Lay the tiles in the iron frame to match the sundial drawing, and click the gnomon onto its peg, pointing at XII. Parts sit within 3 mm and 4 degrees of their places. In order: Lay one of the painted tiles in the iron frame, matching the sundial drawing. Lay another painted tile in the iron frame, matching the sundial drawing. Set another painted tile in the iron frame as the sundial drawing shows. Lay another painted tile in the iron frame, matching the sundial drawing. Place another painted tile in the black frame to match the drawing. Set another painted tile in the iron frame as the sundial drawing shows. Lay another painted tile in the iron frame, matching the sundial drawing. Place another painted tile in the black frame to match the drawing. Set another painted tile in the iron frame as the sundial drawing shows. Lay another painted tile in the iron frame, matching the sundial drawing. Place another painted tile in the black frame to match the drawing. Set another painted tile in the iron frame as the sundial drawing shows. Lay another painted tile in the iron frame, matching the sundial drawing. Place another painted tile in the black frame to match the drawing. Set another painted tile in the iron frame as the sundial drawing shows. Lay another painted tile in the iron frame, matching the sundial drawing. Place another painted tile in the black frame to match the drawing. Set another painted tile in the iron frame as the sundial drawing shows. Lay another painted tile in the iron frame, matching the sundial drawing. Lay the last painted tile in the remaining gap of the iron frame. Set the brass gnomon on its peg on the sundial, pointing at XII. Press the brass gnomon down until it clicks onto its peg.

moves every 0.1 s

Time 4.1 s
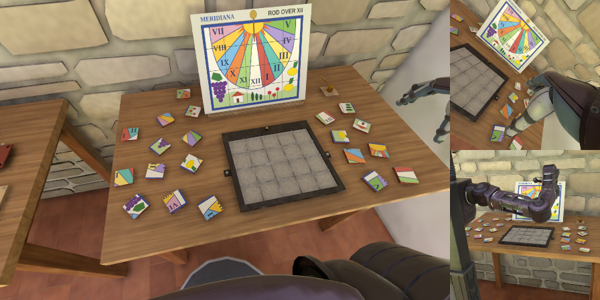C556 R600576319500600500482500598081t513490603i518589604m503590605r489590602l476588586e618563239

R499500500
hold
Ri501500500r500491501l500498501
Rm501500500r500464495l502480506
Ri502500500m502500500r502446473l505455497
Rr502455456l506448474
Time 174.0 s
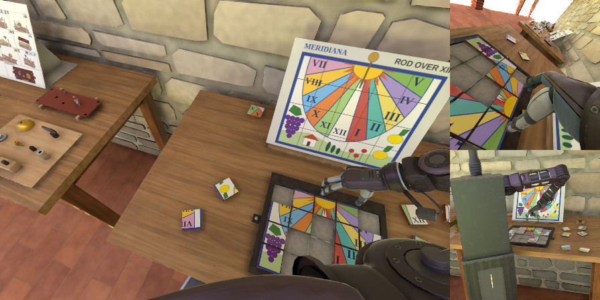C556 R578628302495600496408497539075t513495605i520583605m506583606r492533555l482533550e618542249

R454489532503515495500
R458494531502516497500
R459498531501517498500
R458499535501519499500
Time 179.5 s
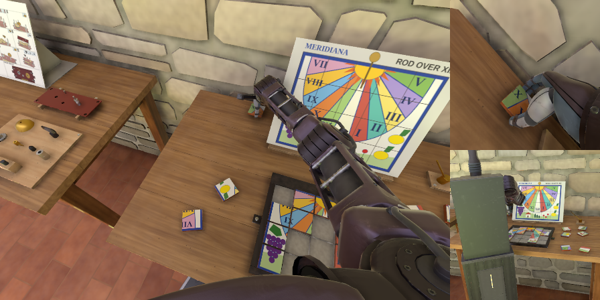C556 R536644397500600501516499599054t513505605i520572605m506569605r492533551l482533546e556591311

R497464494500497500500i500496500r500500498
R496461489500493500500t500508500r500501498l500501498
R495461484500489500500
R493467479499485500500m499496499
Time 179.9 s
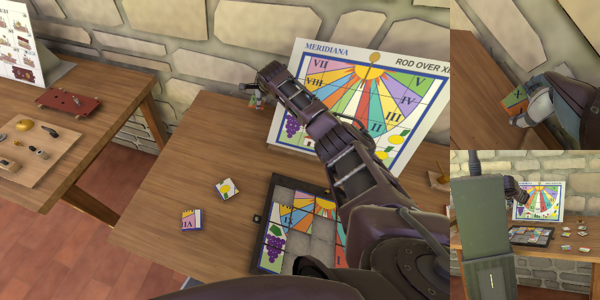C556 R535630393500600501506499600054t513504605i520572605m506569605r492534549l482534544e565588310

R492476475499481500500r499501499l500501499
R492485472499479500500
R492493470499478500500e528498487
R493497470499479500500r500501500
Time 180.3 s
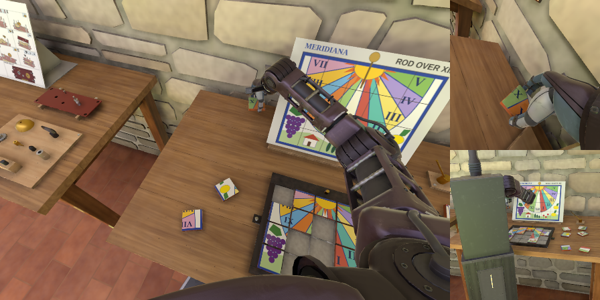C556 R532625385500600501483499599054t513504605i520572605m505569605r491535548l482535543e575588306

R493500470500479500500
R494500470500479500500
R495500470500479501500
R495500470499479501500
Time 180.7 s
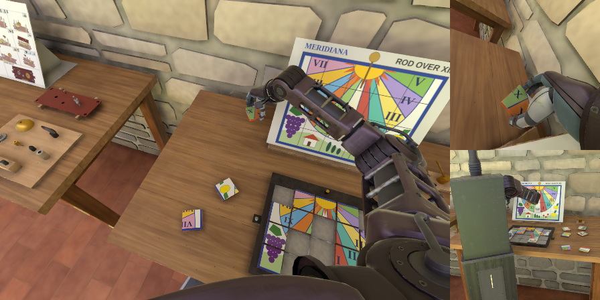C556 R530625372500600501454499589054t513504605i520572605m505569605r491535548l482535543e583588301

R496500470499478500500
R496500470499478500500
R497500471500479500500
R497500470500479500500
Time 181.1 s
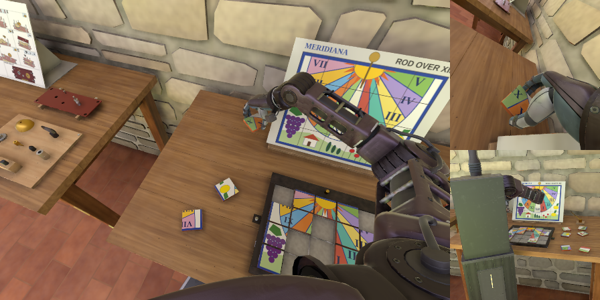C556 R529625362500600501431499573054t513504605i520572605m505569605r491536548l482535543e589586296

R499500470499479500500
R499499470499479500500
R500500470499479500500
R500500470500479500500
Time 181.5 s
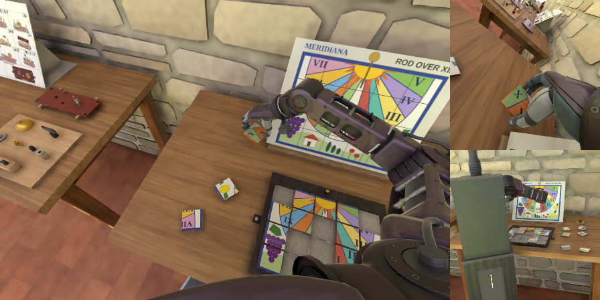C556 R529625352500600500416500554054t513504605i520572605m505569605r491536548l482535543e594585292

R501500471500479500500
R501500471499479500500
R502499471499479500500
R502499470499479500500
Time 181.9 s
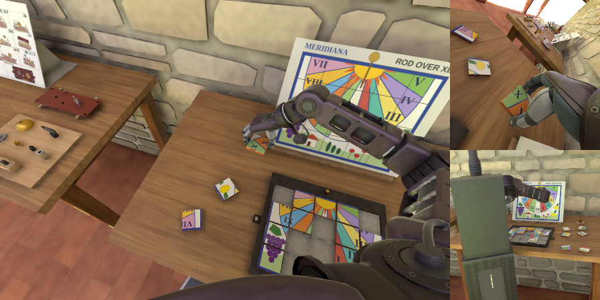C556 R529625340500600501403500525054t513504605i520572605m505569605r491536548l482535543e598583289

R503500470500479500500
R502500476500483500500
hold
R500499496499497500500
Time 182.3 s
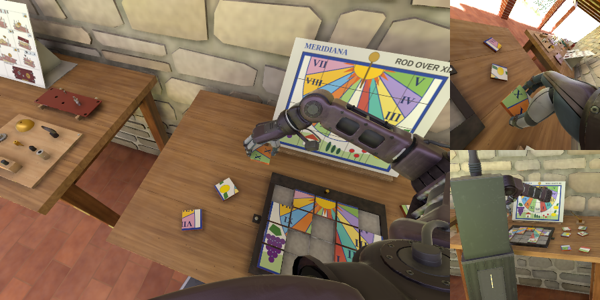C556 R530625332500600501400500507054t513504605i520572605m505569605r491536548l482535543e600582287

hold
hold
hold
Rt500508500m501497500l500500501
R500500493500496500500
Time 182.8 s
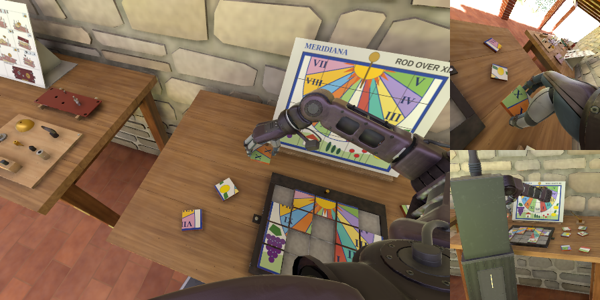C556 R530625332500600500400500507054t513504605i520572605m505569605r491536548l482535543e600582287

R502500484500488500500
R504500475500482500500
R505499471500479500500
R505499471500479500500
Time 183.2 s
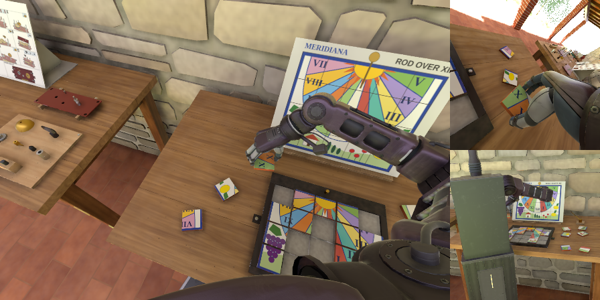C556 R532625325500600500401500488054t512504605i520572605m506569605r491536548l482535544e602581285

R506499471500479500500
R507500472499479500500
R507500471499479500500e506491496
R508500472500479500500e506488497
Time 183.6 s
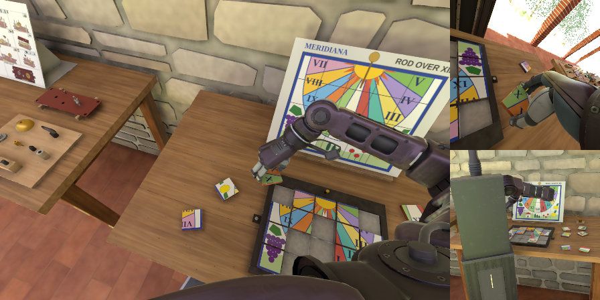C556 R534625314499600500408499461054t512504605i520572605m506569605r491536548l482535544e604579283

R508499472500479500500e507486497
R509499473500479500500e506486498
R509499473499479499500e505488499
R510499473500479499500e505488498
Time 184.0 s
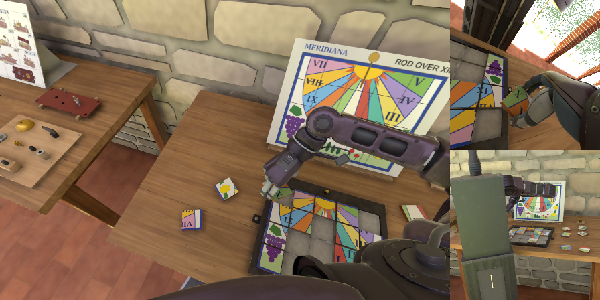C556 R538625304500600500422500437054t512504605i520572605m506569605r491536548l482535544e607574282

R510500473499479500500e504490498
R510500473500479500500e505489497
R510500474500480500500e504489498
R511499474500479500500e504491497
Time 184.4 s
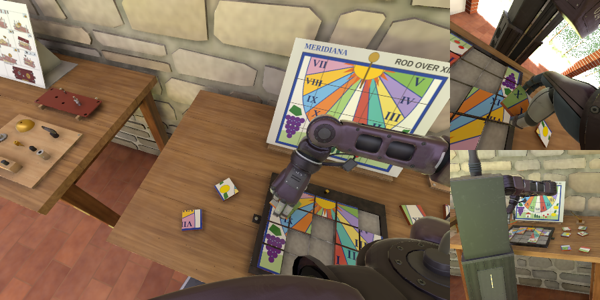C556 R541625295499600500440500420054t512504605i520572605m506569605r491536548l482535544e608570281

R512499474499479500500e504491497
R512500473499479499500e504490498
R512501474500480499500t502508500m499496500e502488500
R511507475500480500500e501491501
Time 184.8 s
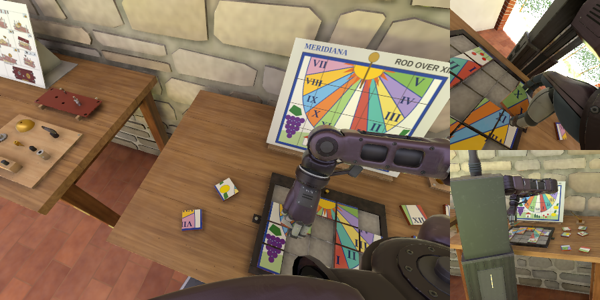C556 R547625283500600500467500406054t512504605i520572605m506569606r491536548l482535544e609566280

R510514478500482500500e500497501
R509522482499485500500e498504502
R507526486499489499500e497508503
R504525491500493499500e496507505
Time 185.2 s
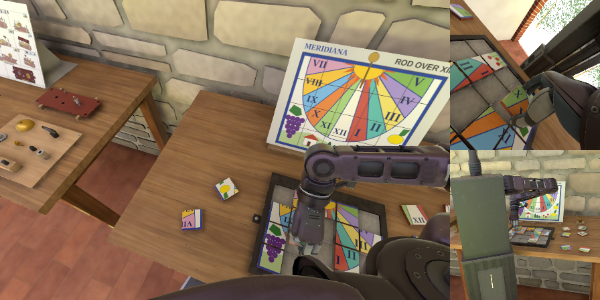C556 R551633276500600499487499401054t514504605i520572605m505569606r491536548l482535544e609566281

R502520495500496500500e496504505
R500513498t499508500
hold
R499501499
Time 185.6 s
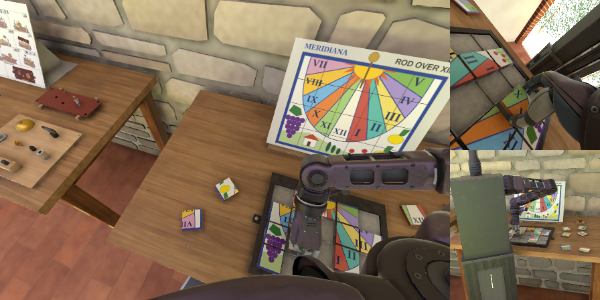C556 R551639275500600499491499400054t513504605i520572605m505569606r491536548l482535544e608568283

hold
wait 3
R499500501
hold
hold
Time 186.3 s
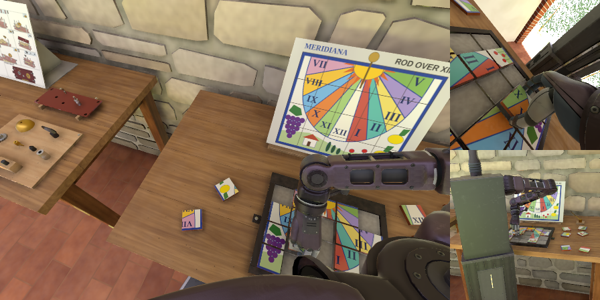C556 R551639275500600499491499400054t513504605i520572605m505569606r491536548l482535544e608568283

hold
R498504498504501498500
R498508497507502497500
R497510496507502498500
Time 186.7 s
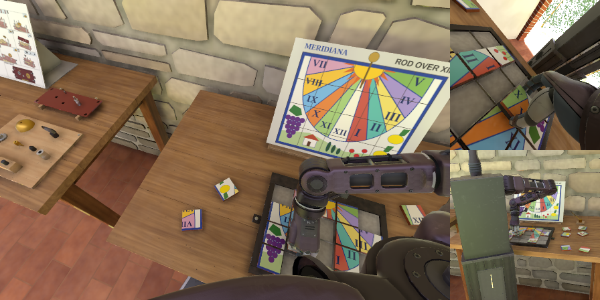C556 R551641275502600505489505401054t513504605i520572605m505569606r491536548l482535544e607568283

R498508497505501499500
R498505498
R499503500
hold
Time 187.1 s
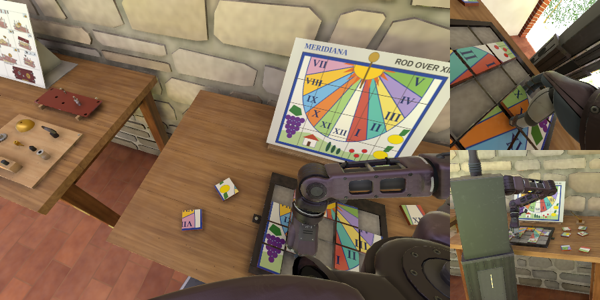C556 R551643274503600508489508401054t513504605i520572605m505569606r491536548l482535544e607570283

hold
hold
Rt501506500i499497500m500497499
Rt500502500i500499500m500499500
Rt500499500i500501500m500501500
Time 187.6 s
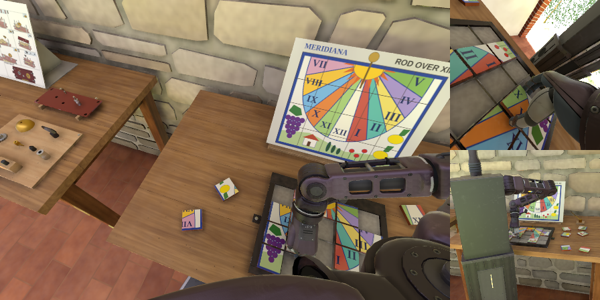C556 R551643274503600508489508401055t513503605i520573605m505569606r491536548l482535544e607570283

Rt500497500i500503500m500504500
Rt500496500i500504500m500504500
Rt500498500m500504500
Rt500501500m500506500r500500502l501498502
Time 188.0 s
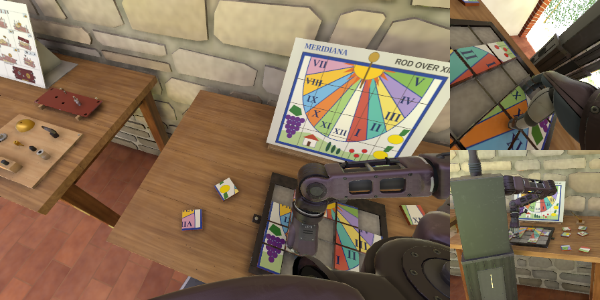C556 R551643274503600508489508401062t513500605i520576605m505574606r491536548l482535544e607570283

Rt500501500r500500503l500499502
R499499499m500503499r500499504
R499495499r500500503l500500501
R499491500l500500501
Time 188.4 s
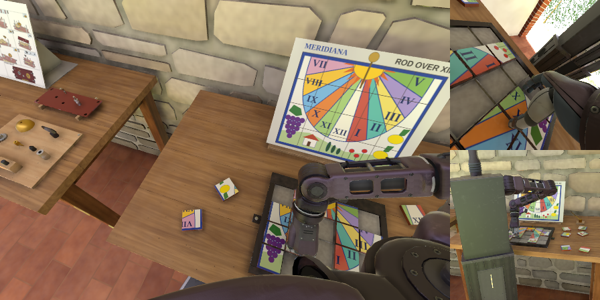C556 R551642274503600508489508401063t513501605i520577605m505577605r492535552l482534546e607569283

R499489500r500500502l500500501
R499491500l500500501
R499495500l500500501
Rr500500501l500500501
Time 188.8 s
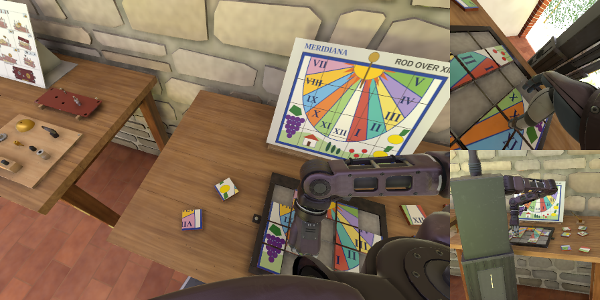C556 R551639274503600508489508401064t513501605i520577605m505577605r492535554l481534548e608568282

Rl500500501
Rr500499501l501500501
Rl501500501
R496498500t500495500i500506500m500506500
R489495502l500500501
R478491505498499500500e486500523
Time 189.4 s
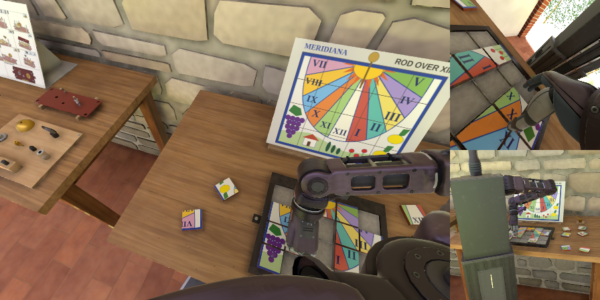C556 R549638275503600508489508401073t513497605i520582605m505582605r492534555l482533549e607568284

R466489508497497501500t500498500e475499537
R455489511496496501500e462497549
R447491513495496501500e450493555
R442494514496496501500e441494553
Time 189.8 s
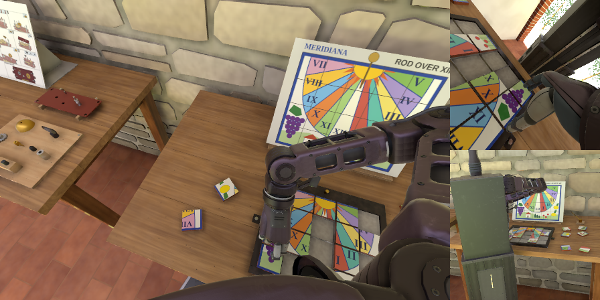C556 R532634279501600502494502400075t512495605i520583605m505583605r492534555l482533549e594568301

R441497514497496501500e439498544
R441499513498496501500
R440500513499496501500
R440500513500496501500e439502522
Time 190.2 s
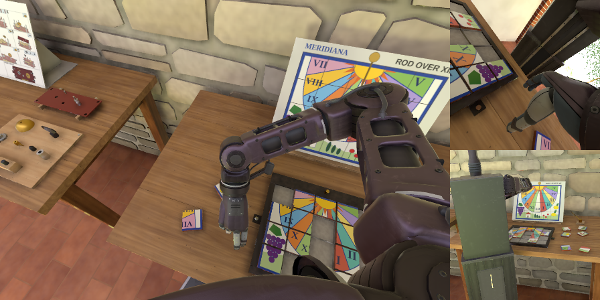C556 R512634284501600500499500400075t512495605i520583605m505583605r492534555l482533549e570568315

R440500513501496501500e436496518
R443502512501496500500e440498512
R449506510500496500500e447502506
R458509508500497501500e455502502
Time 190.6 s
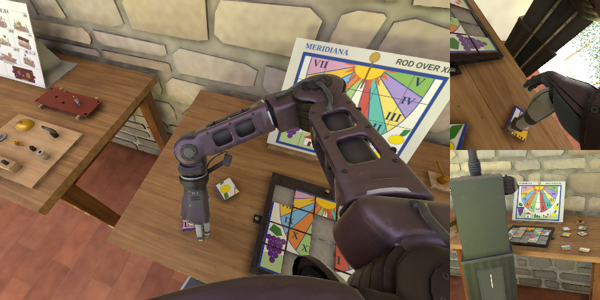C556 R489635289501600499505499400075t512495605i520583605m505583605r492534555l482533549e547568321

R469510507501497501500e466499500
R479509505e477501499
R488507502e487502499
R495505500
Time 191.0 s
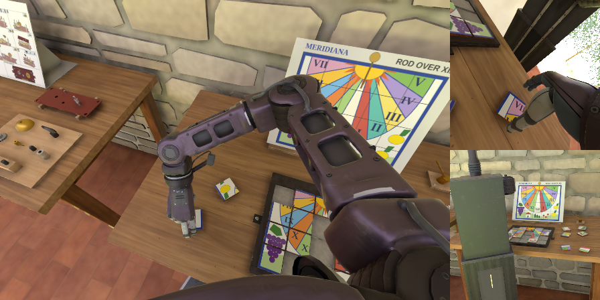C556 R482638291500600500507500400075t512495605i520583605m505583605r492534555l482533549e537569321

R498502500
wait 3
R500500499
hold
R501500498
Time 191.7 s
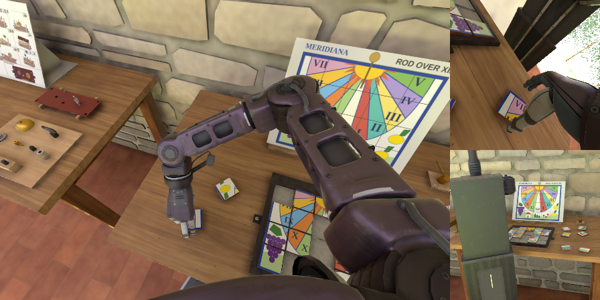C556 R481639291500600500507500400075t512495605i520583605m505583605r492534555l482533549e536569321

hold
hold
hold
R499509499499500500500t500504500i500495500m500494500l501499501
R499517499
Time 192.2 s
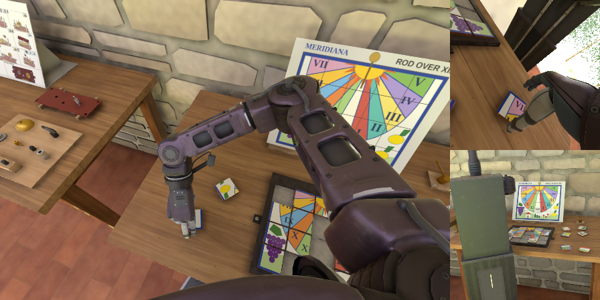C556 R482639291500600500507500400075t512495605i520583605m505583605r492534555l482533549e537569321

R500521498499499500500t500504500
R500517499t500504500i500496500m500495500
R499512499t500504500i500496500m500495500
R499507499500500500500t500504500i500496500m500495500
